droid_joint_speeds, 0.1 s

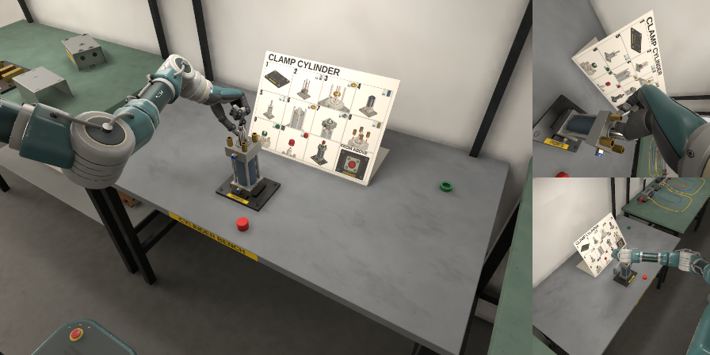R joints 40 42 -48 78 11 -67 30, 637 -363 194, -4 -49 -87, 100 -9 0, 2, tips 15 34 124, 16 58 125, 7 44 73, -10 40 65, -21 39 58. Torso joints 901. Base. Camera -12 -885 771, 61 42 -67, 52 -85 -6

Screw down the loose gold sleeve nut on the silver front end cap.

[0.35, -0.67, 0.14, -0.87, -0.50, -0.93, 0.87, 1.00, 0.000, 0.000, 0.000, 0.002, 0.011, 0.003, 0.000, 0.001, -0.012, 0.000, 0.000, -0.012, 0.000, 0.000, 0.000, 0.000, 0.000, 0.000, 0.00]
